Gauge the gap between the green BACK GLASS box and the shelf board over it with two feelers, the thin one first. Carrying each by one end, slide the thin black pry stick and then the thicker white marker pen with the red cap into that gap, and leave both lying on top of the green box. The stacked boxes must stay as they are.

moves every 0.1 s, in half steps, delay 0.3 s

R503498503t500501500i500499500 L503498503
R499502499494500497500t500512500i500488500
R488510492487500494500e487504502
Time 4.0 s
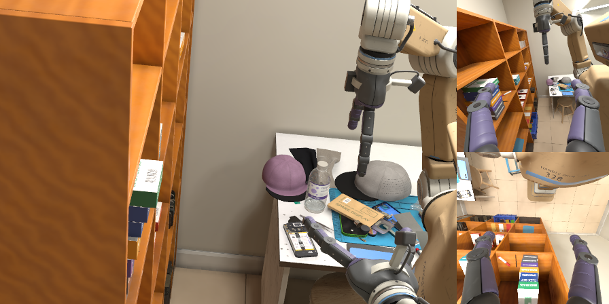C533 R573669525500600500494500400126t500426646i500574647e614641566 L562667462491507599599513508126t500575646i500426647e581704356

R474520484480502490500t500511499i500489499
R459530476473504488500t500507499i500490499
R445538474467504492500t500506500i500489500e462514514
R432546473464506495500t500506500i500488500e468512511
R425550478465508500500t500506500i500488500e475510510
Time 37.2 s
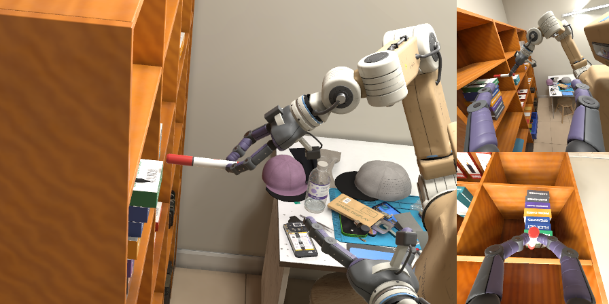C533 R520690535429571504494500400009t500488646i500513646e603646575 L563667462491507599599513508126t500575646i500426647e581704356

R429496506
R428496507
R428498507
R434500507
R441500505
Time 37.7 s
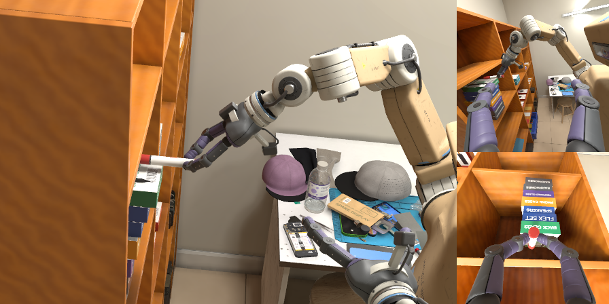C533 R500690536430572503495500400009t500488646i500513646e592650568 L562667462491507599599513508126t500575646i500426647e581704356

R456502503
R475506504
R485508505
R489508503t500518491i500473486
R494504503t500506497i500490496
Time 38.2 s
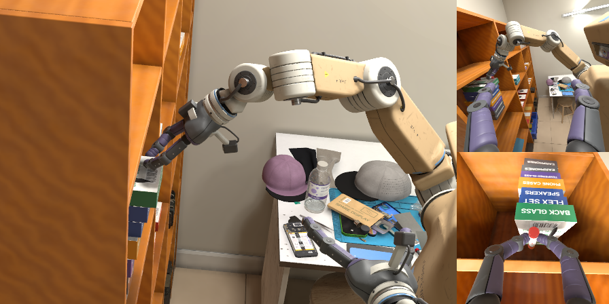C533 R484691537430571503495500400009t500488646i500513646e582657557 L562667462491507599599513508126t500575646i500426647e581704356

Rt500499500i500501500
Rt500497500i500503500
Rt500496500i500505500
Rt500492500i500507500
Rt500494500i500505500
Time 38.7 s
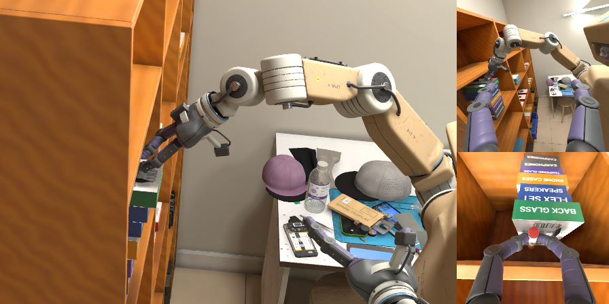C533 R481693537430571503495500400012t500486646i500515647e580659555 L562667462491507599599513508126t500575646i500426647e581704356

hold
hold
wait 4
R507500504
hold
hold
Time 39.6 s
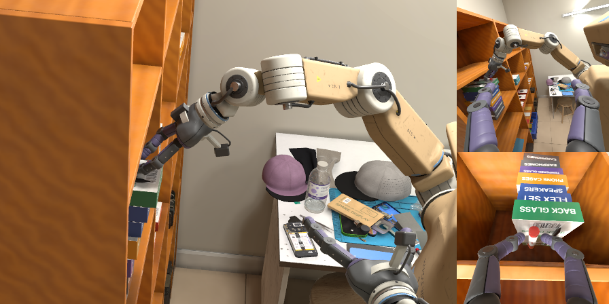C533 R481693537429571503495500400026t500478646i500521647e580659555 L562667462491507599599513508126t500575646i500426647e581704356

hold
R519488503
R536478503t500494500i500506500e522480506
R551474501t500483500i500517500
R564480501i500516500
R581484501
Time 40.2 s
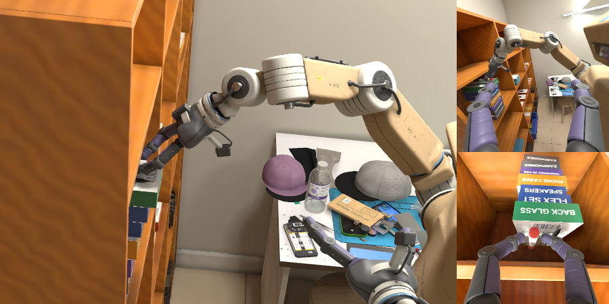C533 R482693537429571503495500400026t500478646i500521647e581658557 L562667462491507599599513508126t500575646i500426647e581704356

R593486499
R596486499
R592488497e548478530
R571492500
R548494501
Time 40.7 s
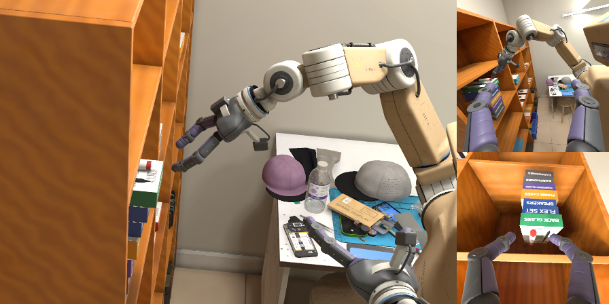C533 R500687536429570503495500400059t500462646i500537647e592650567 L562667462491507599599513508126t500575646i500426647e581704356

R524496500
R509498502
hold
hold
hold
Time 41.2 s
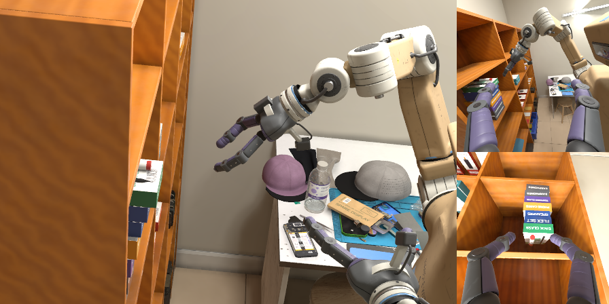C533 R516686536429570503495500400059t500462646i500538647e601647573 L562667462491507599599513508126t500575646i500426647e581704356

hold
hold
hold
hold
hold
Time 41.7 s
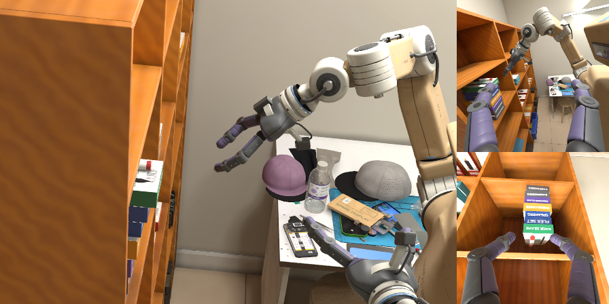C533 R516686536429571503495500400059t500462646i500538647e602647572 L562667462491507599599513508126t500575646i500426647e581704356

hold
hold
hold
hold
hold
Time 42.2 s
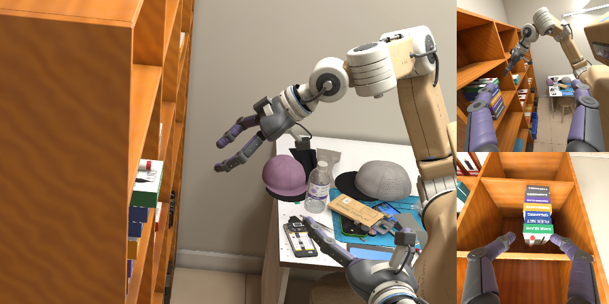C533 R516686536429571503495500400059t500462646i500538647e601647572 L562667462491507599599513508126t500575646i500426647e581704356

hold
hold
hold
hold
hold
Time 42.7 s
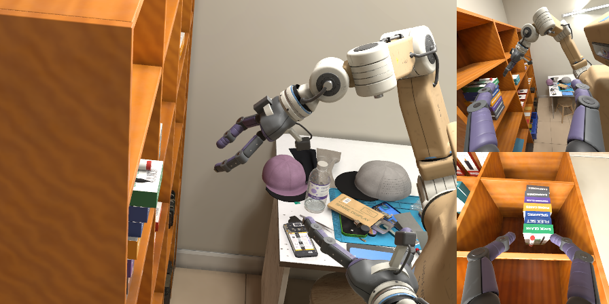C533 R516686536429571503495500400059t500462646i500538647e601647572 L562667462491507599599513508126t500575646i500426647e581704356

done
